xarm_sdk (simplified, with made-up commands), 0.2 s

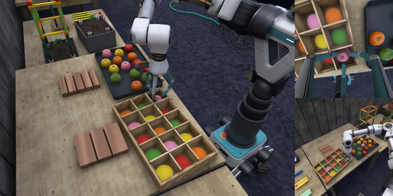R 525 -201 62, 0 0 -100, -74 -67 0, 44, tips 0 -29 199, 24 15 199, -25 15 199. Base. Camera 927 349 736, -38 -59 -71, -84 54 1
arm.set_servo_cartesian([524.5, -200.9, 62.0, -179.9, 0.0, -47.7])
arm.set_gripper_position(216)
arm.move_thumb(0.0, -28.6, 198.7)
arm.move_index(23.6, 15.2, 198.9)
arm.move_middle(-25.4, 14.6, 198.9)
base.move(0.0, 0.0, 0.0)

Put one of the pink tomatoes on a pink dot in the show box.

arm.set_servo_cartesian([525.3, -200.7, 64.9, -180.0, 0.0, -47.7])
arm.set_gripper_position(234)
arm.move_thumb(0.0, -29.6, 198.7)
arm.move_index(25.9, 16.1, 198.9)
arm.move_middle(-25.4, 14.7, 199.0)
